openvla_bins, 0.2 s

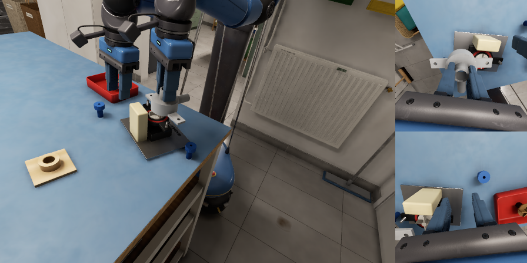R -210 -110 588, -22 79 58, -75 -52 41, 42. L -70 -89 496, -17 78 61, -49 -60 63, 25. Base. Camera 418, 17 -78 -61

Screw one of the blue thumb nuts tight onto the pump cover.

96 131 140 135 118 112 113 115 116 153 126 138 136 42 128 128 128
